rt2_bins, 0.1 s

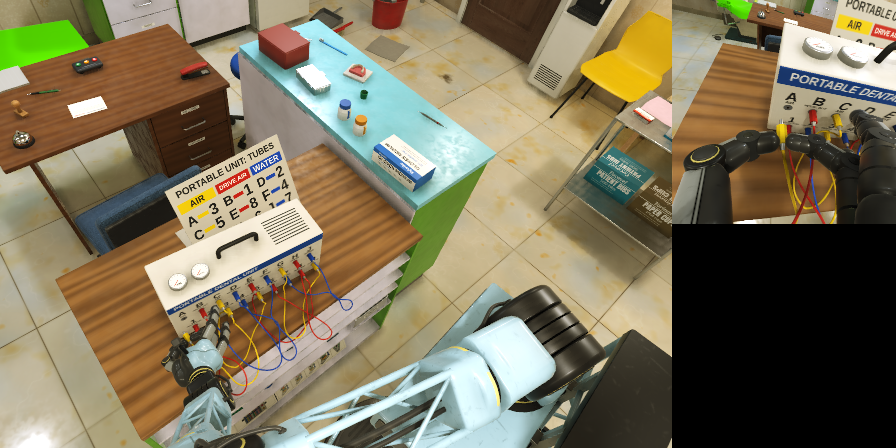R 655 343 154, 79 -23 -57, -16 -97 16, 6, tips 0 -18 159, 30 94 177, 0 12 161, -30 94 177. Base. Camera 147 449 1303, 36 -47 -80, -70 -71 9

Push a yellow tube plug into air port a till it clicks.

0 134 123 119 128 126 123 255 128 128 128 128 128 128 128 128 128 128 128 128 128 128 128
